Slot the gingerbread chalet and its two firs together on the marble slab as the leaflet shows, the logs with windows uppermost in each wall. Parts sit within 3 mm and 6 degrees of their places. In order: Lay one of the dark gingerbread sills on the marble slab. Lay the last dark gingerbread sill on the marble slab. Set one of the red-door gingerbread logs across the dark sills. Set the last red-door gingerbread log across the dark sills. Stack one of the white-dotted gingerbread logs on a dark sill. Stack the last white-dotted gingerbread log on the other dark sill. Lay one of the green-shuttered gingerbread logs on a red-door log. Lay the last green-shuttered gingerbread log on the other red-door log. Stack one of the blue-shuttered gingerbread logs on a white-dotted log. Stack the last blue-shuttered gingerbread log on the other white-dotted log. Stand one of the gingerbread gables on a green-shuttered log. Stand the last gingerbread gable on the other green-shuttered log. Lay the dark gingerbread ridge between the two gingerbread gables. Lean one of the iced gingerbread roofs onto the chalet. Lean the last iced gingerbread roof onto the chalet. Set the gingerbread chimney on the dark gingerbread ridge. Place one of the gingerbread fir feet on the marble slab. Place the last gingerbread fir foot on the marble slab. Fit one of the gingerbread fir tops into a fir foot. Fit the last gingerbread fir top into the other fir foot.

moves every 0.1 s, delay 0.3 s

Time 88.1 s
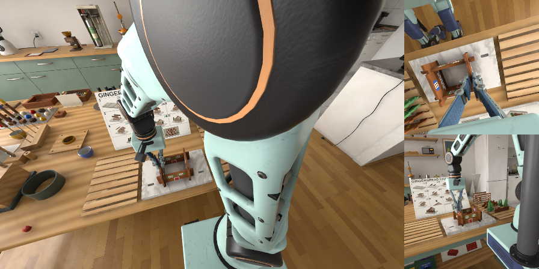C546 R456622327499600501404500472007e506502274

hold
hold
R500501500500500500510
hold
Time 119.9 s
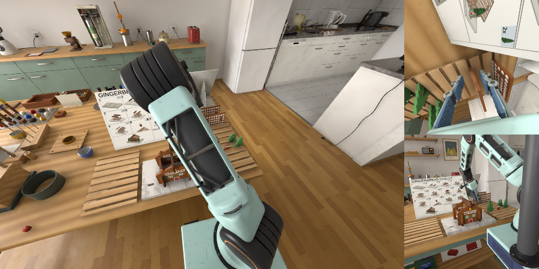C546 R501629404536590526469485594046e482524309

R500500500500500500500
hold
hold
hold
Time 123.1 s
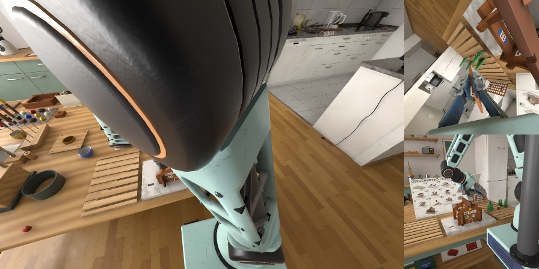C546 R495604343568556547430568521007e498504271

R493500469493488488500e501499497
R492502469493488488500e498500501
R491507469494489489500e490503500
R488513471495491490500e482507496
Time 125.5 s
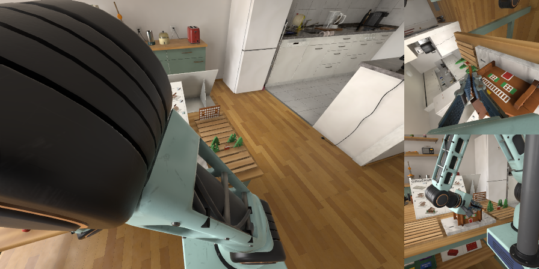C546 R484617316565543563455588486007e483511266

R500499499
R497496491
R495494483499500500500
R495493482495501500500
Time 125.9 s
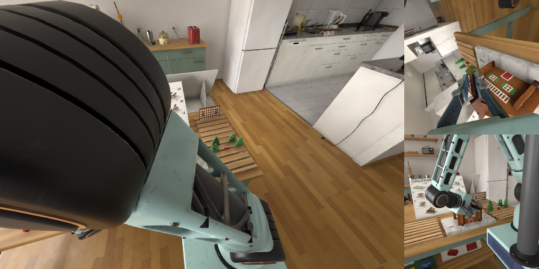C546 R484617315565543563455588486017e483511266

R499492486491503499500
R503491494487504498500
R505491500483504497500
R506492505482505497500
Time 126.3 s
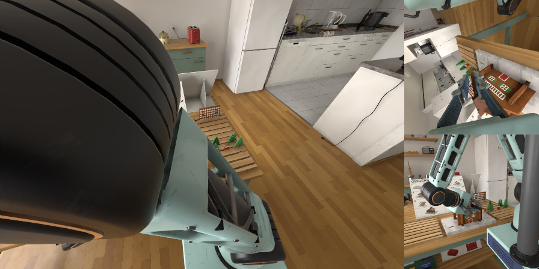C546 R482614309565546560455587482017e485509265

R507493507482505497500
R508493509482505497500
R509493510482505497500
R508493512483503498500
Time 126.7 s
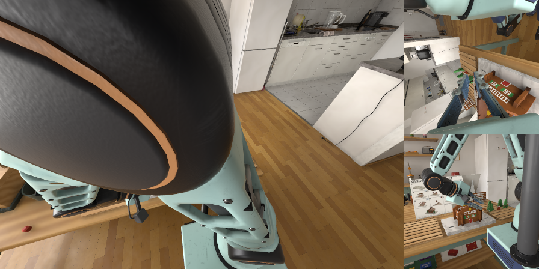C546 R485610310571558540456581461017e494506270

R508493514483502501539
R510493516482501504500
R510493517483500506500
R509494517483500507500
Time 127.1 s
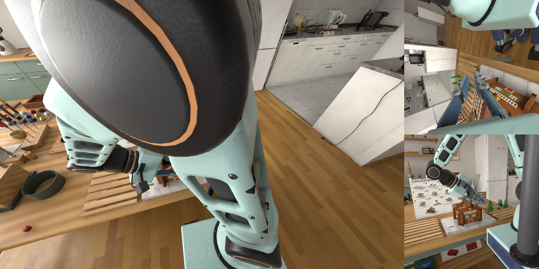C546 R488607315574564519455569443019e498505275

R509494519483500508500
R510494521483499508500
R510494521483499508500
R510495522485498509500
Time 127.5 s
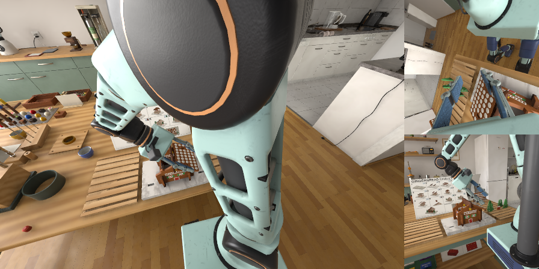C546 R492604323567575500449546427056e504503279

R510495524486497510500
R510494525488496512500
R510495526490495515500
R511496526492494516500
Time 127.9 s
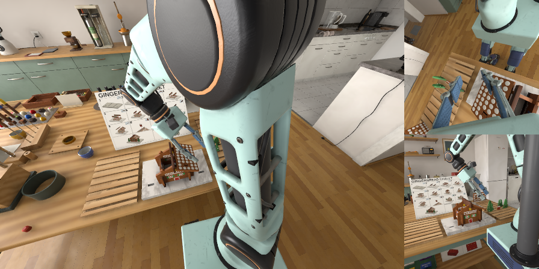C546 R497602333556581483446519418056e506504284

R511496527492494516500
R511496528491495515500
R511496529492495515500
R511496531494493516500
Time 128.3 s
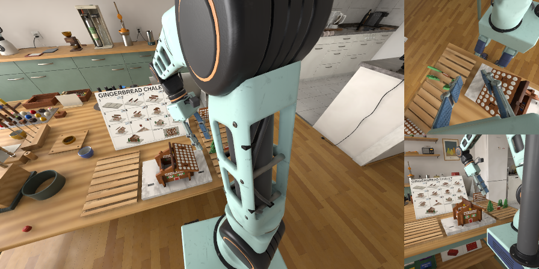C546 R501600345537589474452494413056e509504289

R512496532496492516500
R512497534500492516500
R512498535502492516500
R512497535503492516500
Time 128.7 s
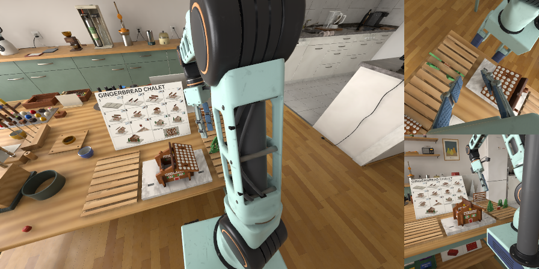C546 R506598359519592467464475410056e511507299

R512498536504491516500
R512499537504491516500
R512499537504492516500e512516527
R513500541506491515500e513517528
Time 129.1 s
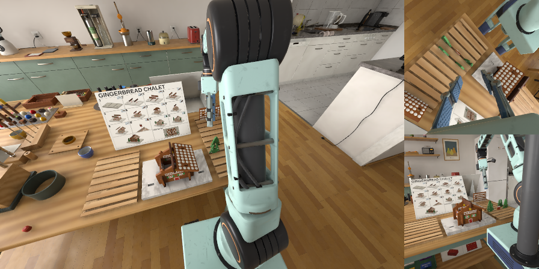C546 R512596375499596471483471406056e515511309

R514500541508491514500
R514501543511491512500
R514502544513491511500
R513503545513491510500
